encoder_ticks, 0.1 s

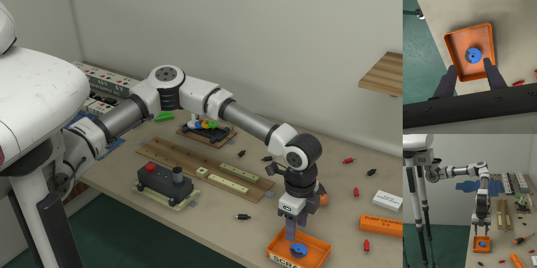R joints 10 100 101 93 79 78 -3, 549 -448 92, -1 0 -100, 99 -14 -1, 48. Torso joints 644. Camera -229 -677 892, 72 44 -55, 49 -87 -6
2159,3191,3200,3109,2952,2940,2014,48,644

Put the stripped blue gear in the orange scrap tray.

2117,3228,3166,3182,2924,2956,1984,48,644
